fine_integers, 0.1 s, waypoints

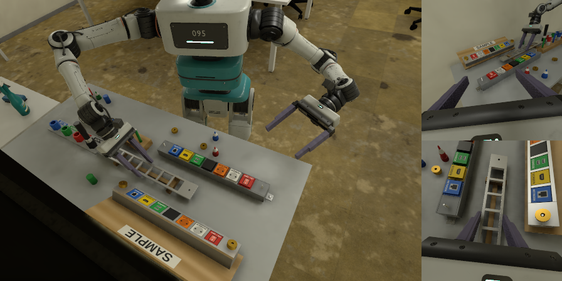R 522 -162 35, 16 51 -85, 95 -31 0, 57. L 424 319 147, 64 -70 -32, -74 -67 -1, 128. Base. Camera 949 248 771, -61 -20 -77, -20 97 -9
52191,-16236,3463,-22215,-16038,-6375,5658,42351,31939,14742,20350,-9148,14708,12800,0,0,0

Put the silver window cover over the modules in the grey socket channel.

52078,-15344,7662,-22228,-16007,-6311,4683,42309,31955,14765,20346,-9149,14714,12800,0,0,-1
